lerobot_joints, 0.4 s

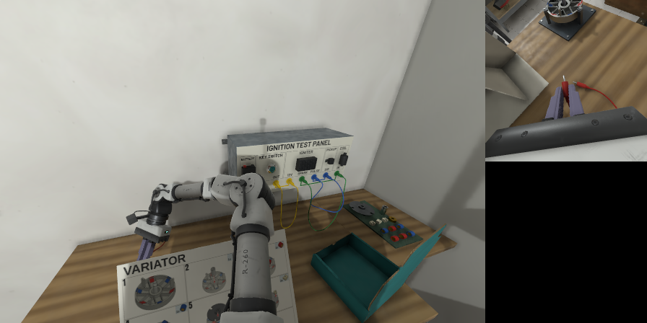R joints 14 110 -114 85 -26 75 -103, 642 300 111, -56 28 -78, 45 89 0, 12. Torso joints 666. Base. Camera 262 -6 632, 91 -6 -41, -7 -100 0
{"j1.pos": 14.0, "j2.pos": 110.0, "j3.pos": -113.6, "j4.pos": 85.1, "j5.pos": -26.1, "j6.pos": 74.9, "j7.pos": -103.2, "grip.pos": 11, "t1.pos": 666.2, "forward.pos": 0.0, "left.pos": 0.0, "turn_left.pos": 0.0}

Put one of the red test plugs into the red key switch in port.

{"j1.pos": 20.0, "j2.pos": 109.9, "j3.pos": -107.9, "j4.pos": 87.1, "j5.pos": -27.7, "j6.pos": 73.1, "j7.pos": -94.6, "grip.pos": 0, "t1.pos": 667.1, "forward.pos": -0.1, "left.pos": 0.0, "turn_left.pos": 0.0}
